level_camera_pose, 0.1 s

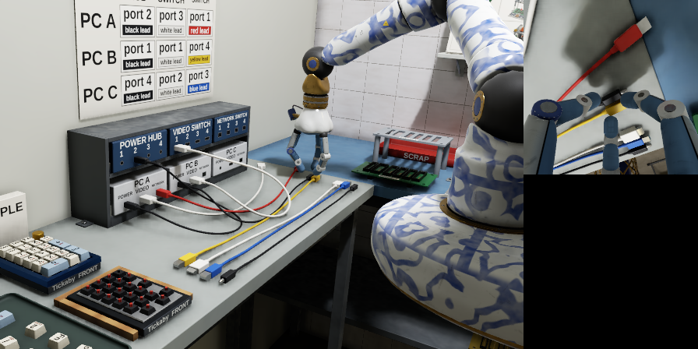R 141 351 1232, 2 100 1, 100 -2 4, 28, tips 0 -22 146, 19 11 146, -18 11 146. Base. Camera 383, 2 29 96, 100 -6 0
R535588558502600501600498504028t500500500i500500500m500500500 B500500500

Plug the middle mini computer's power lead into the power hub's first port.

R535591558502600501600498506023t500501500i498499500m501499500
